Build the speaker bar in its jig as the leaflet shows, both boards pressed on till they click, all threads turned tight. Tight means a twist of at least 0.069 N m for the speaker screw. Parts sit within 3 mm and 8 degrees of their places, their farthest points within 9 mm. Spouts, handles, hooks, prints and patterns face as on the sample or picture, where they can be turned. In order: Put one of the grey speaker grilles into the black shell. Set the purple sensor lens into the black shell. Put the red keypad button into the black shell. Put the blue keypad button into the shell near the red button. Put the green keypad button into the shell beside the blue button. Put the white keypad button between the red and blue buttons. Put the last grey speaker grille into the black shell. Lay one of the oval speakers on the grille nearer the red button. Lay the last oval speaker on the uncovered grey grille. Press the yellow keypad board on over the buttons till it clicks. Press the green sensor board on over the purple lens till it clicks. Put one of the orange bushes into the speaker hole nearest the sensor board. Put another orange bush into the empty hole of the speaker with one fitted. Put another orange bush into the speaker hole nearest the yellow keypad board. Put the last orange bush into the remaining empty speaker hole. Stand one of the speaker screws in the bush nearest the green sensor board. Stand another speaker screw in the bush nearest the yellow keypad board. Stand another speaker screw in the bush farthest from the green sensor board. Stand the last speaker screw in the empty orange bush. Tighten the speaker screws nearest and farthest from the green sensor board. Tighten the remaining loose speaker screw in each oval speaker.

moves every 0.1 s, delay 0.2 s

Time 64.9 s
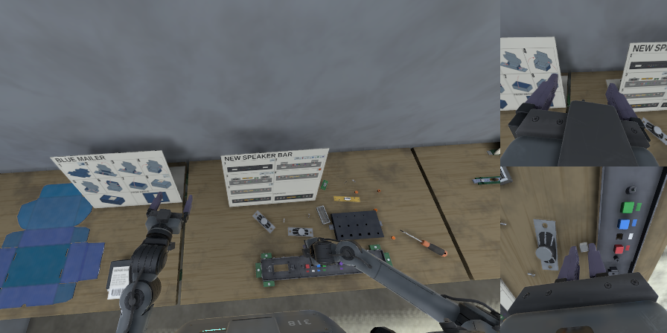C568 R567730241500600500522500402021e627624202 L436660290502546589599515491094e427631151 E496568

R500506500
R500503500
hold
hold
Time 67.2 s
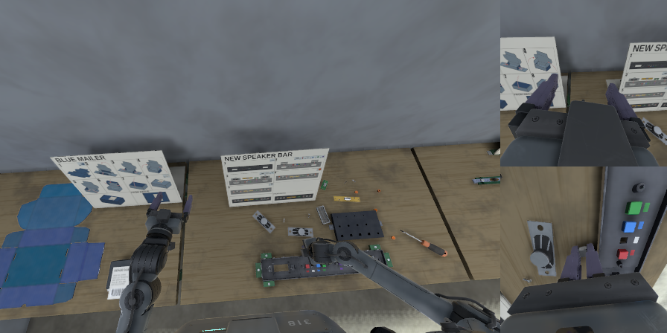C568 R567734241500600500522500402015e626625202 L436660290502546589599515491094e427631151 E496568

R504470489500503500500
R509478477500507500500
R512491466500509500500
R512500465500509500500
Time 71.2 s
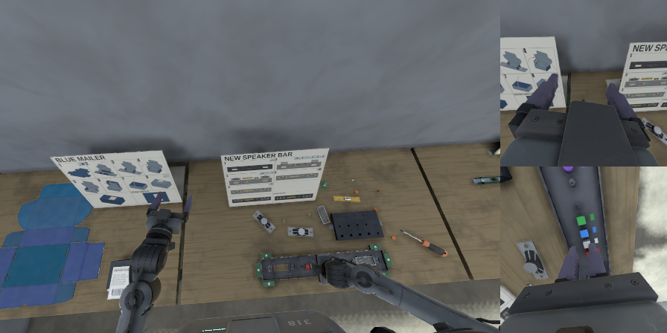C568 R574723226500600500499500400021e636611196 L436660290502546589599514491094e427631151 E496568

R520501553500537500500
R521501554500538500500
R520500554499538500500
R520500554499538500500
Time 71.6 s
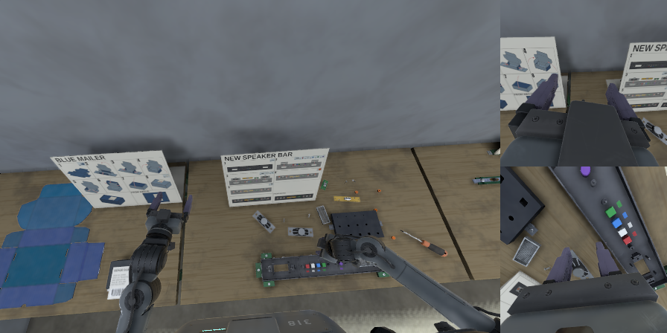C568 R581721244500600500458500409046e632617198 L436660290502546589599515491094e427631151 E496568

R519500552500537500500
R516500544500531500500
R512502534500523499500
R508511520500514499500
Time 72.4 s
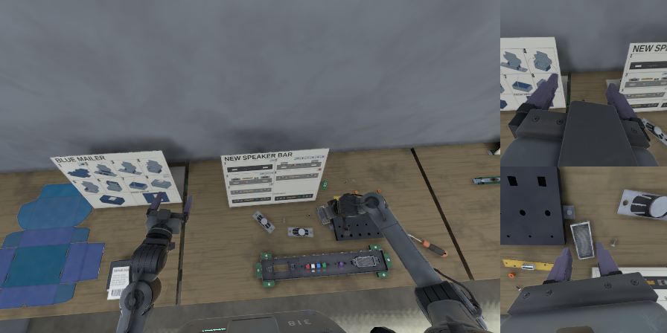C568 R595726280500600499403500475046e619632213 L436660290501546589599514491094e427631151 E496568

hold
R500501500
R500504501
R501508501
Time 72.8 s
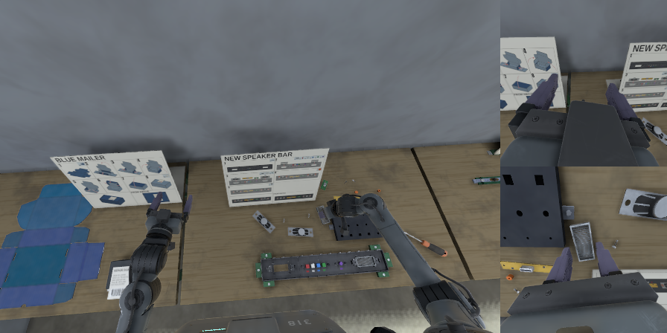C568 R595727280500600500403500475046e619632213 L436660290502546589599514491094e427631151 E496568

R500510501
R500511500
R500512500
R500513500
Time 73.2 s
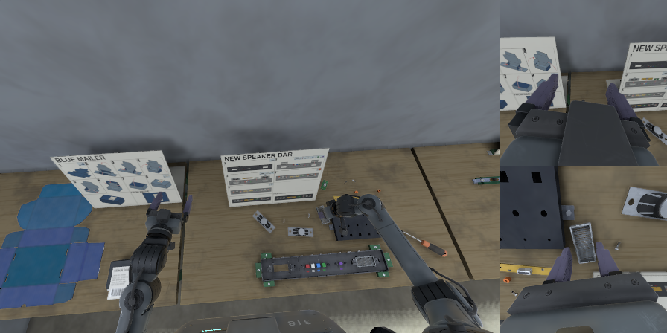C568 R595730280500600500403500475046e618633213 L436660290502546589599515491094e427631151 E496568

R499511500
R499507500
R500503500
hold
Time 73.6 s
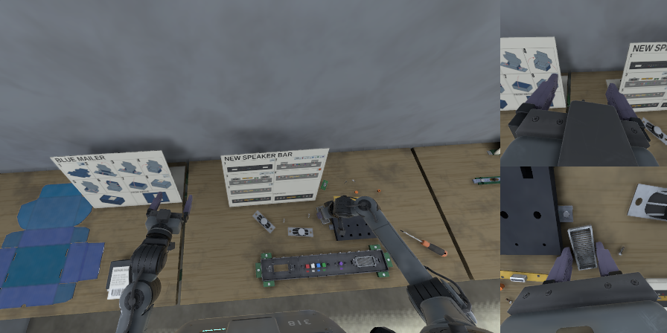C568 R595735280500600500403500475046e616634214 L436660290501546589599515491094e427631151 E496568

hold
R501500500500500500488
hold
hold
hold
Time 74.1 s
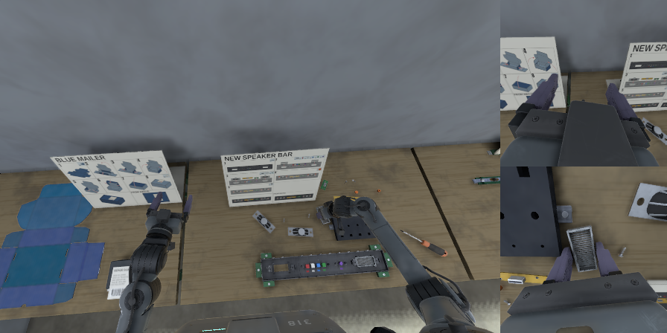C568 R595736280500600500403500475046e616634214 L436660290502546589599514491094e427631151 E496568

hold
hold
hold
hold
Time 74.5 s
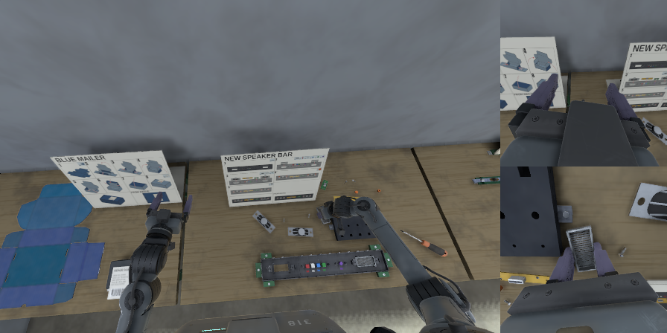C568 R595736280500600500403500475039e616634214 L436660290502546589599515491094e427631151 E496568

R500491500
R499481500
R498470498500499500500
R494464494500496500500
R486471485500490500500
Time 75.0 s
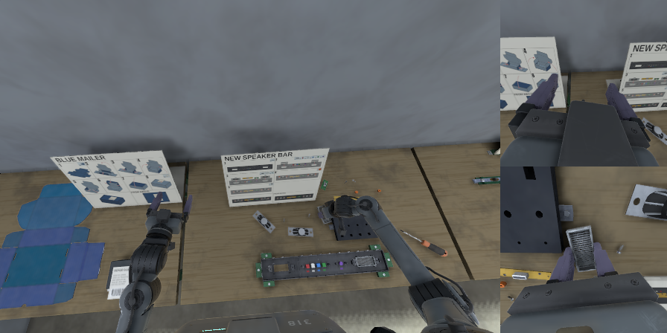C568 R595732280500600500403500475038e617633213 L436660290502546589599514491094e427631151 E496568

R475484474500483500500
R464494463499476500500
R459499457499472500500
R457501455500471500500
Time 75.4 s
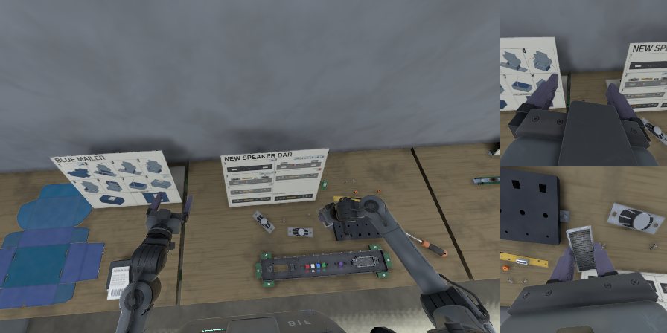C568 R589720274500600501408500461038e621630209 L436660290502546589599514491094e427631151 E496568

R457500455500470500500
R457500455500470500500
R457500456500471501500
R457500455500471501500
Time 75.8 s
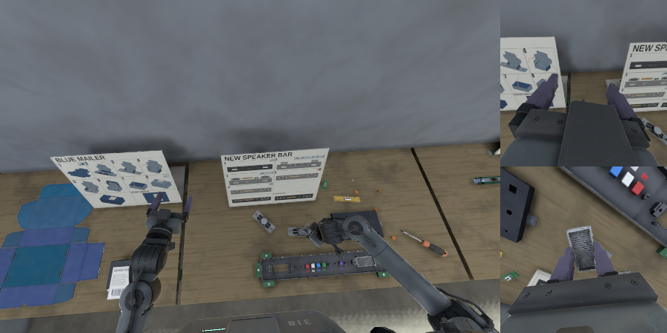C568 R570719255501600500434500425038e622629202 L436660290502546589599515491094e427631151 E496568

R458500456500470500500
R458500458500471500500
R461502461500474501500
R471509469500480501500
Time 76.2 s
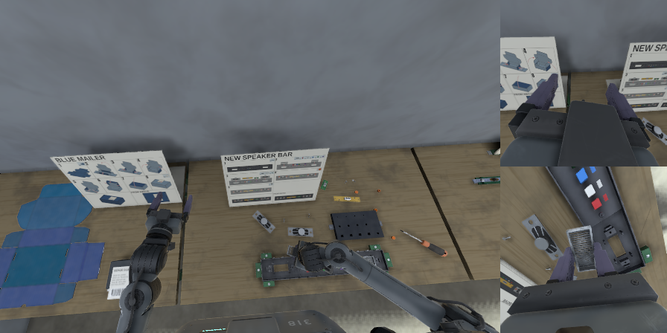C568 R551719235500600500473500404038e621629201 L436660290501546589599515491094e427631151 E496568

R482517479500487500500
R492522490499493500500
R497523496
R500515499
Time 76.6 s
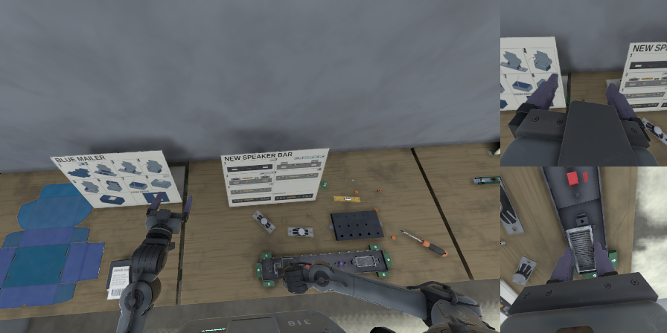C568 R538723222500600501504501400038e619632211 L436660290501546589599515491094e427631151 E496568

hold
hold
hold
R500503500
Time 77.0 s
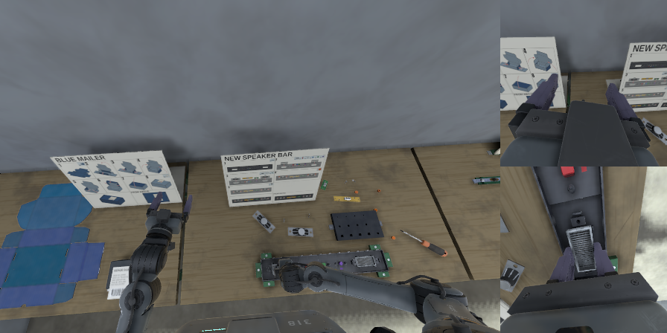C568 R537730221500600500506500400038e617634213 L436660290501546589599514491094e427631151 E496568

R500506500
R499506500
R499505500
R500505500
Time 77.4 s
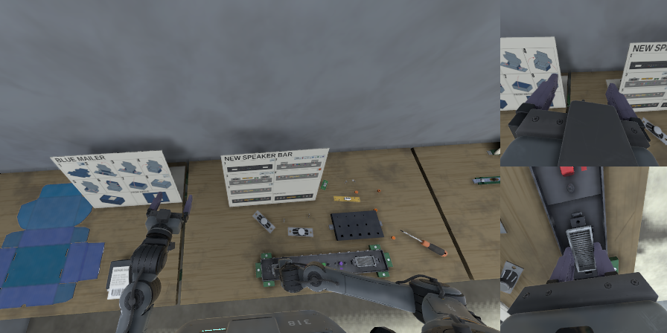C568 R537731221500600500506500400038e616634214 L436660290502546589599515491094e427631151 E496568

R501506500
R500506500
R500505500
hold
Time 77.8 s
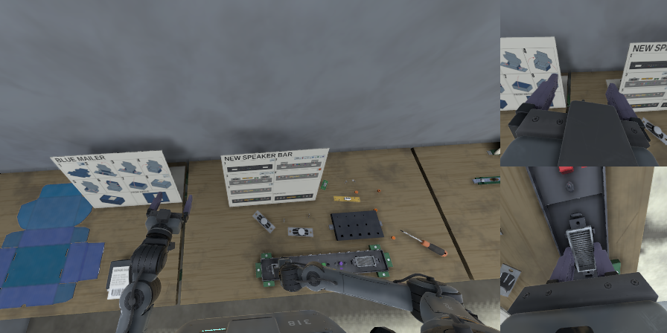C568 R537734221500600500506500400038e615635214 L436660290502546589599515491094e427631151 E496568

hold
hold
R500500500500500500510
R500500500500500500506
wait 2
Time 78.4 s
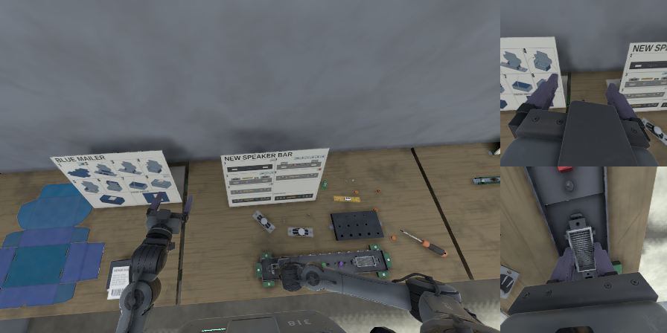C568 R537735221500600500506500400038e615635214 L436660290502546589599515491094e427631151 E496568

hold
hold
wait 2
R500491500
R499480500
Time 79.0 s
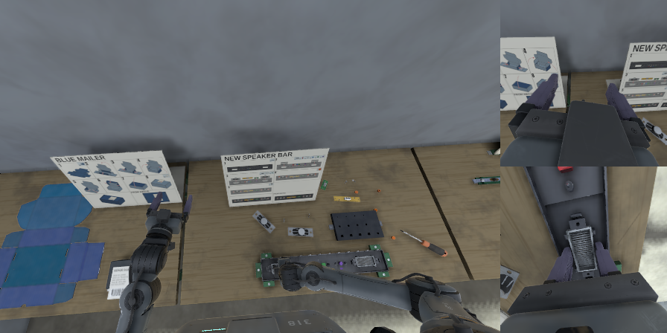C568 R537735222500600500506500400044e615635214 L436660290502546589599515491094e427631151 E496568

R498472505500503500500
R495470514500507500500
R489480529500513500500
R483492544501520500500
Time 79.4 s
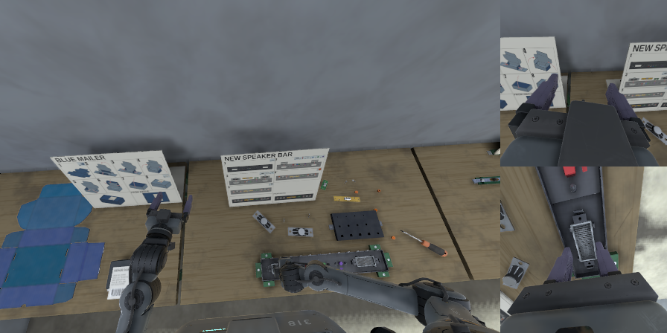C568 R536725223500600500502500400044e617634212 L436660290502546589599514491094e427631151 E496568

R480498553500525500500
R480500558500527499500
R481501558500527499500
R480499559501527500500
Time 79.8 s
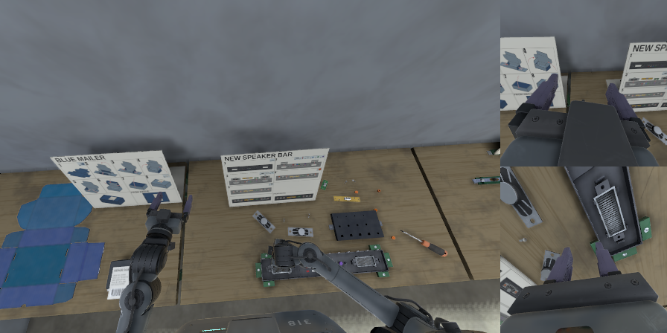C568 R529722243499600500471500404044e603642198 L436660290502546589599515491094e427631151 E496568

R482499554501525500500
R484500546501521500500
R490503530501513500500
R496506515500506500500
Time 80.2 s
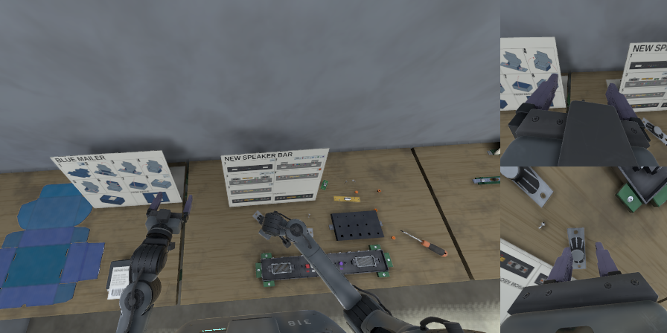C568 R522722264500600500440500420044e580650201 L436660290501546589599515491094e427631151 E496568

R499505504
R499502501501501500500
hold
hold
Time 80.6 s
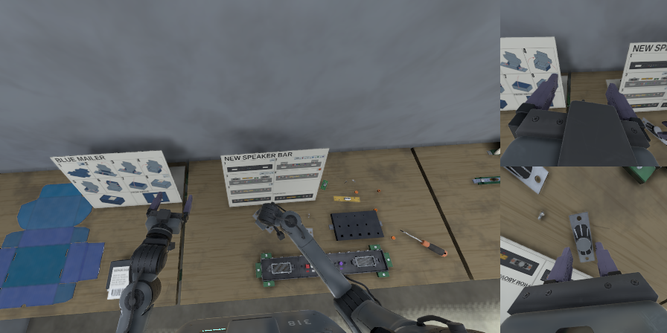C568 R519724273500600499430499428044e574651207 L436660290501546589599514491094e427631151 E496568

R500507500
R500514500
R501517501
R500515501
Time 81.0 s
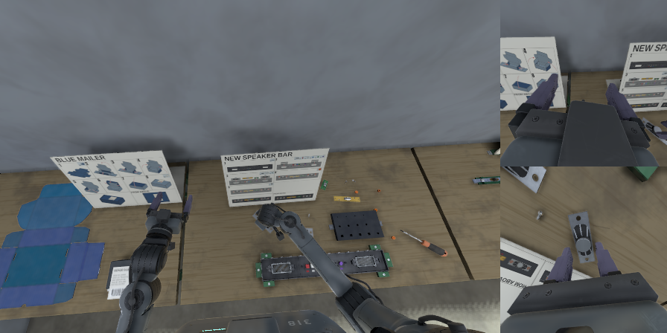C568 R519726273500600500430500429044e576651208 L436660290501546589599515491094e427631151 E496568

R500512500
R500508500
R500504499
hold
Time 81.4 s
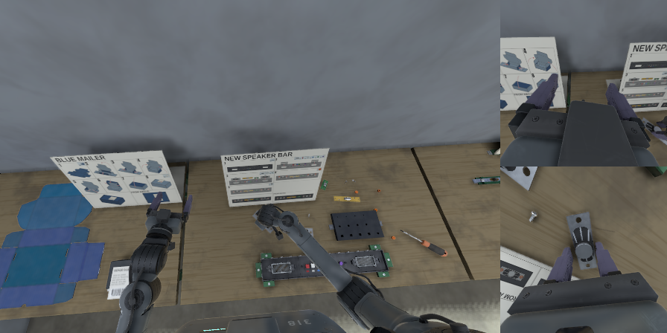C568 R519732273500600501430500429044e578651211 L436660290501546589599515491094e427631151 E496568

hold
R500500500500501500483
hold
R500500500
hold
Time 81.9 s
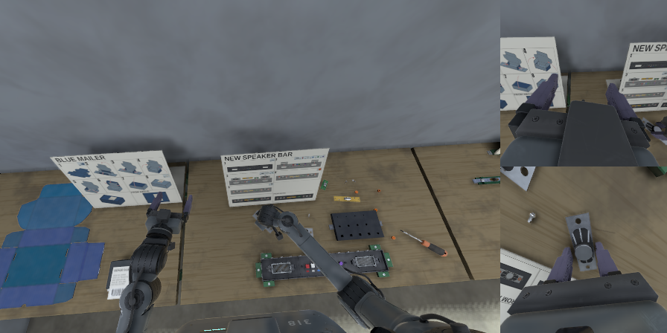C568 R519733273500600501429500429044e578651212 L436660290502546589599514491094e427631151 E496568

hold
hold
hold
hold
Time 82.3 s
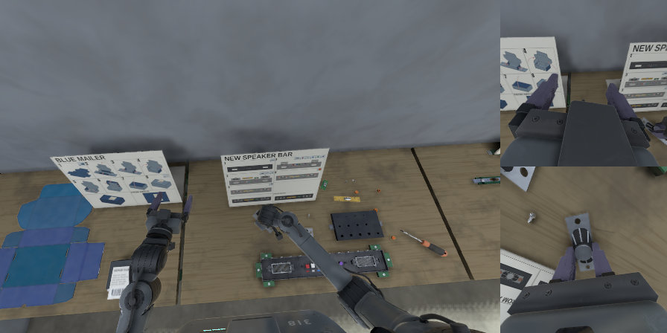C568 R519733273500600500429500429033e578651212 L436660290502546589599514491094e427631151 E496568

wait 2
R500492500
R500483500
R500472497499498500500
R502466492499496500500
R508473479500490500500
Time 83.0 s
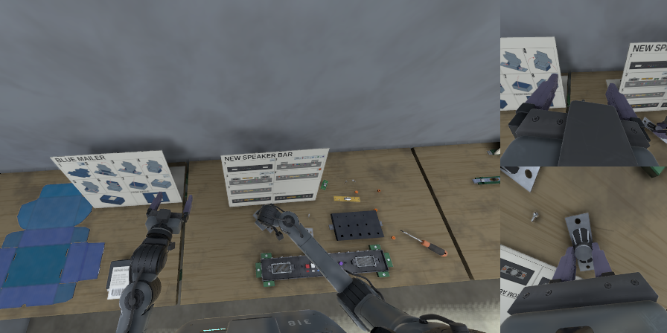C568 R519729273500600501429500429032e577651210 L436660290502546589599514491094e427631151 E496568

R513486465500484499500
R518495453500479499500
R519499447500475500500
R520500445500474500500
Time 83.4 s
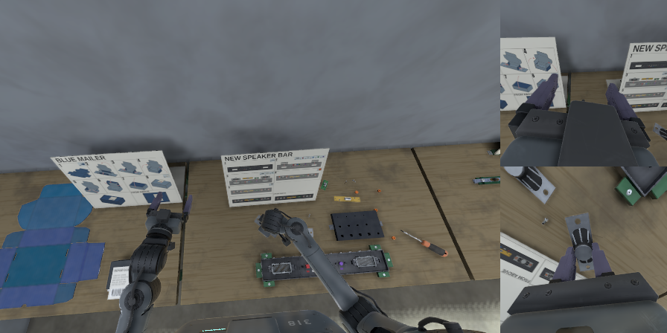C568 R522718264500600500440500420032e578650198 L436660290502546589599514491094e427631151 E496568

R520500446500474500500e557479508
R519500447499475500500e558476525
R518502450499476500500e552474534
R514506460499481500500e537479532
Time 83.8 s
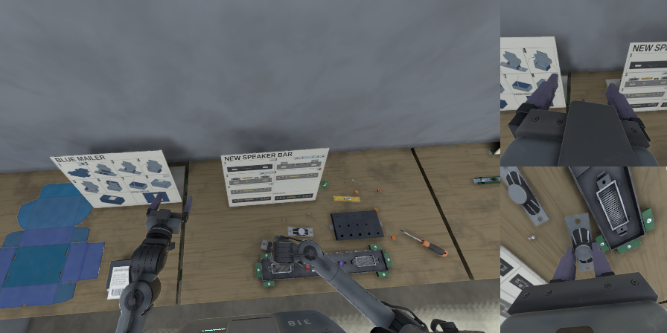C568 R529717238500600501477501403032e601641194 L434659286500546589599514493094e427630147 E496568

R510511472499488501500e521487529
R505518487500494501500e507495523
R502521497500498500500e499501515
R500513499e496502506
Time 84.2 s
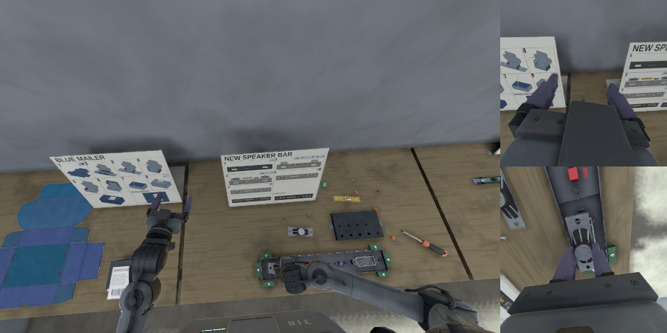C568 R535719221500600500505500400032e617632209 L434659286500546589599514493094e427630147 E496568

R499504500e498501502
hold
hold
hold
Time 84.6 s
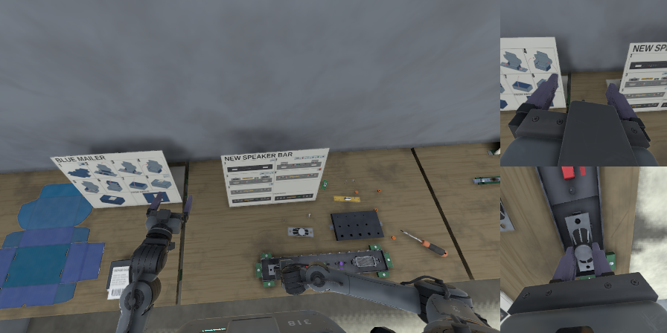C568 R537726221500600500505500400032e618633213 L436660290501546589599515491094e427631151 E496568

hold
R500501500
R500503501
R500504501
R499505500
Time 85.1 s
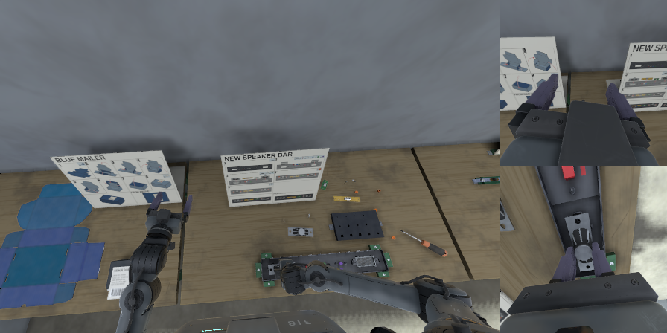C568 R536725220500600500507500400032e617632213 L434659286500546589599514493094e427630147 E496568

R500505500
R500504500
R500502500
hold
